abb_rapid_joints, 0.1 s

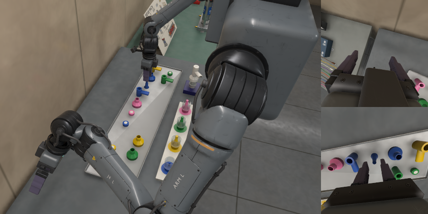R joints 64 63 -111 80 -45 -5 -70, 393 -479 77, 0 0 -100, -4 -100 0, 36. L joints 12 29 -34 106 32 -95 8, 502 298 221, 33 35 -88, 16 -94 -31, 94. Torso joints 650. Base. Camera 100 701 1010, 12 -72 -68, -96 -25 9
T_ROB_R: MoveAbsJ [64.4,62.6,-110.8,80.4,-45.1,-4.7,-69.8], vmax, fine, tool0;
T_ROB_R: g_MoveTo 35.6;
T_ROB_L: MoveAbsJ [11.9,29.4,-34.2,106.0,32.2,-95.0,8.4], vmax, fine, tool0;
T_ROB_L: g_MoveTo 94.0;
Set_torso [650.5];
Set_base [0.0,0.0,0.0];

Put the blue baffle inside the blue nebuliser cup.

T_ROB_R: MoveAbsJ [63.8,62.0,-110.8,79.5,-44.5,-4.5,-69.9], vmax, fine, tool0;
T_ROB_R: g_MoveTo 0.0;
Set_base [-0.1,0.0,0.0];
